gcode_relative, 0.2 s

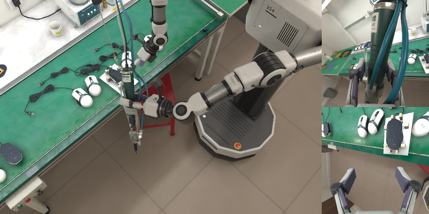R 567 -406 224, 53 -19 -83, -85 -17 -50, 87. L 787 -193 492, 38 -89 -24, -84 -23 -50, 44. Camera 1113 252 1532, -33 -29 -90, -71 70 4

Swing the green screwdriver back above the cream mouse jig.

T1 G91 G1 X4.9 Y26.4 Z40.8 A1.5 B0.2 C2.1 S86.4
T2 G91 G1 X0.0 Y0.0 Z0.0 A0.0 B0.0 C0.0 S40.3
